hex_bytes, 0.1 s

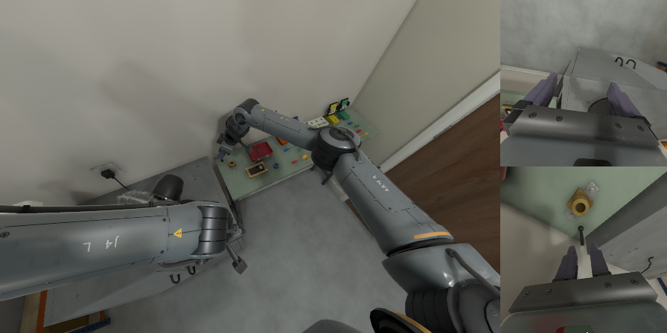R -133 633 460, -44 89 9, -21 0 -98, 26. L -75 575 74, 0 100 0, -90 0 -44, 94. Camera 712, 0 85 52, 100 0 0

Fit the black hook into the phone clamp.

7F080780E8187E7826B81800800800800800800000
